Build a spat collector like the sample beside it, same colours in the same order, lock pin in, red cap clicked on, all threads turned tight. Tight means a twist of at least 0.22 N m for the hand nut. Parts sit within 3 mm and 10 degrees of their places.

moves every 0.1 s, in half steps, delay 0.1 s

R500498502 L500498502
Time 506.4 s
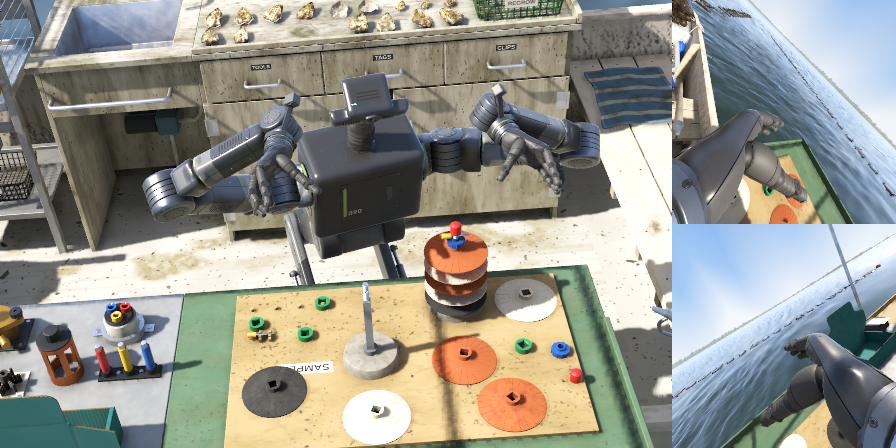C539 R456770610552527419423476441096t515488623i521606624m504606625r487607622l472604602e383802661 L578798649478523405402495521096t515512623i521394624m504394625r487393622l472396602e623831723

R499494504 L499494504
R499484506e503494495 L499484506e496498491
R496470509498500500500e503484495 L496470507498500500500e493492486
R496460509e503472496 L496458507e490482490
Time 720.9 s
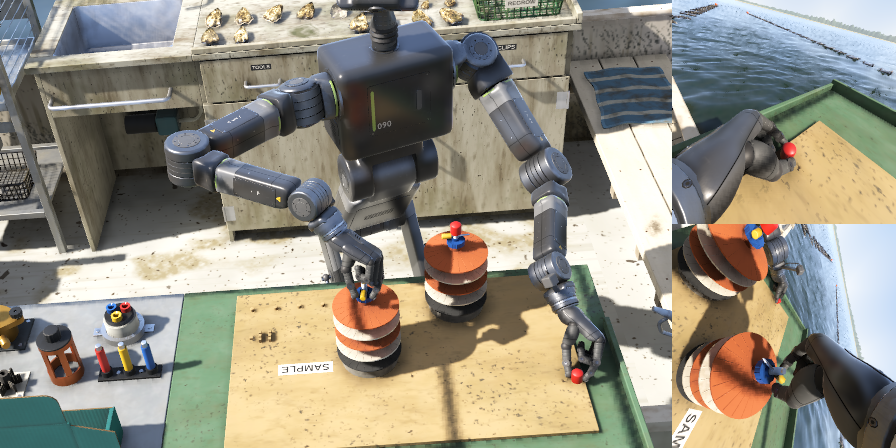C539 R488824597495590457599500487012t515528624i515565626m507544569r490542561l478540556e400775657 L596873579470567432409500541008t515469625i516435625m506456571r490460563l479461557e598832699

R501464496r500500502l500500502e504484499 L499472504m500500497l500500498e512488500
R499452494502504498500m500500502r500500502e504480499 L481456506500504500500m500500497r500500497l500500498
R497452494505508493500r500500502l501500501 L457446512500510500500m500500497l500500498
R495464497510516488500r500500502 L434438518500516500500m500500497r500499497l500499498
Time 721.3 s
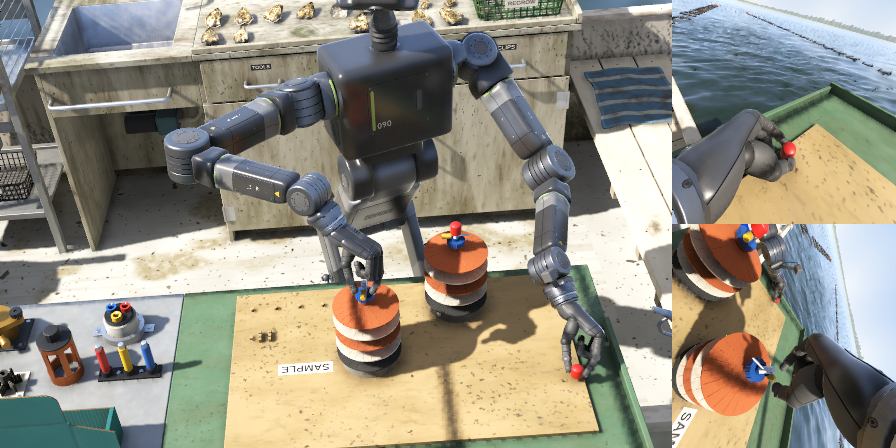C539 R488818596495590458599499486011t515529624i515565626m507543573r490541564l478540558e400773657 L595868579470567433409500541008t515468624i516435626m506456568r490460560l479460555e600831700

R492474499513522481500r500499501 L421432523500520500500
R491482504514526479500r500499501l500499501 L411428527500522502500m500500497r500499498l500499498
R489486504514526479500 L414428528500520502500e512486498
R491486504514528479500 L416428528500520500500e509482492
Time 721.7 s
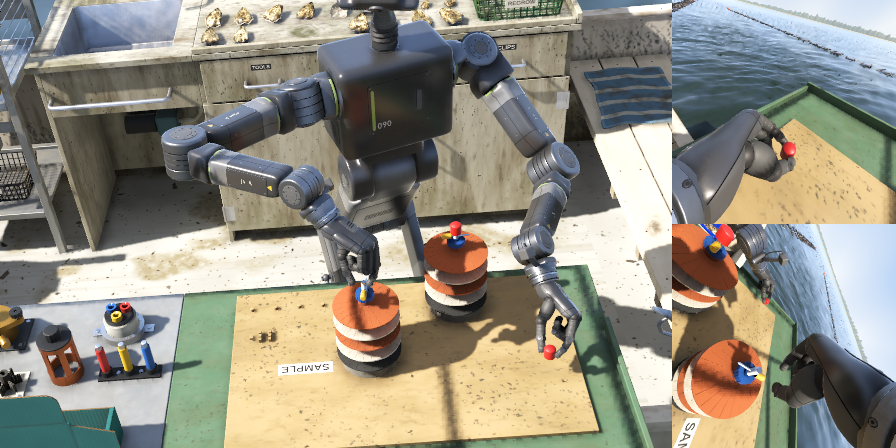C539 R487813596500594466596490472011t515529624i515565626m507543574r490541565l479540559e398773659 L579855583461567437415500552008t515468624i516435626m506456565r490459558l478459553e603830701

R491486506516528479500 L415428526500520500500m500499499r500499499l500499499e502482487
R489486506516528479500 L413430526500520500500e495484483
R487486506516526479500 L411430527500518500500e490482479
R485488507514526479500 L410432529500518500500r499498499e485482476
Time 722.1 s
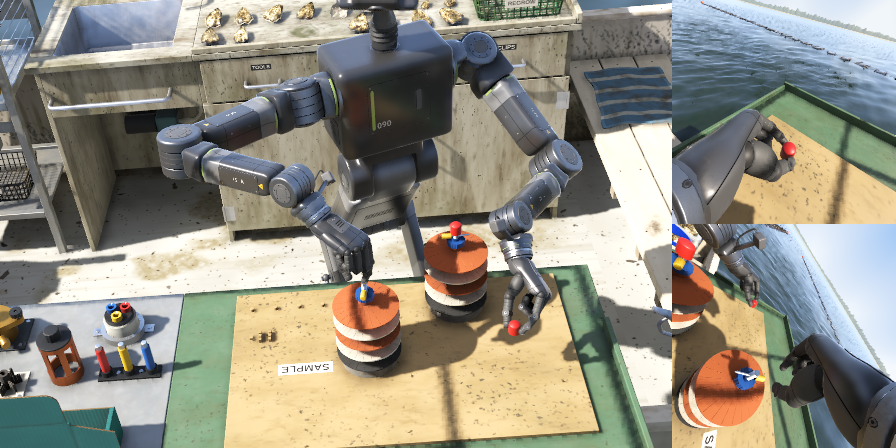C539 R485811597508597476586481453011t515529624i515565626m507543574r490540566l478539560e396774662 L562842588454567443422500563008t515468624i516435626m506456563r490459556l478458551e603827699

R485488509514526479500 L409432527500518500500e479482473
R485490509514528479500 L409438527500518502500e474480470
R487488508516528479500 L407438525500518502500e469478467
R487490508516528479500 L405444526500518500500e465478466
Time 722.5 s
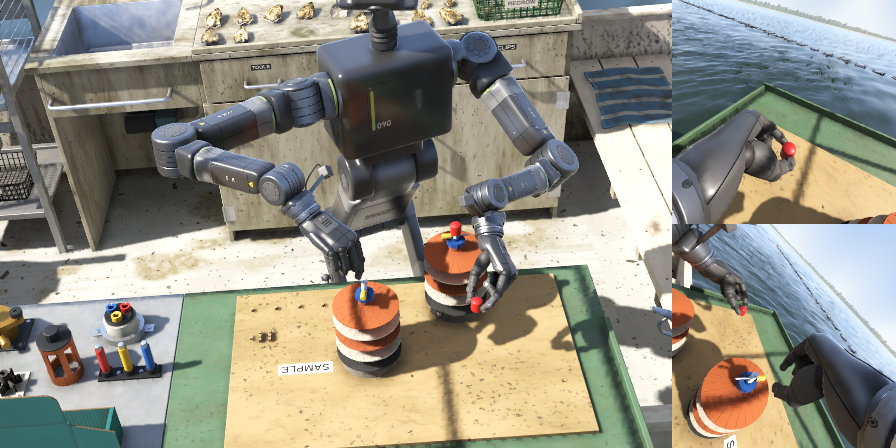C539 R482809598519597484573475436011t515529624i515565626m507543574r490540566l478539560e392775666 L543829593447567449430500572008t515468624i516435626m506455563r490457556l478458551e599823694

R487490508516526479500 L401448524500520500500e457478465
R485490509514526479500 L396452523500520500500e451478466
R485492509514526479500 L396458521500518500500e447480467
R488494510514526479500 L394470522500518500500e441482468
